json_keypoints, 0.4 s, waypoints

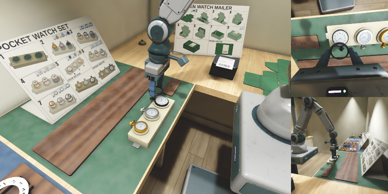R 466 -19 87, 1 0 -100, 7 100 0, 56. Base. Camera 301 467 468, 31 -71 -64, -91 -41 2
{"arm": {"points": [465.2, -18.5, 207.2, 463.7, -56.6, 87.2, 469.1, 19.2, 87.1]}, "base": [0.0, 0.0, 0.000]}

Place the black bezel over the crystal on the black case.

{"arm": {"points": [436.2, -10.6, 197.3, 434.3, -46.2, 77.4, 439.4, 24.8, 77.3]}}
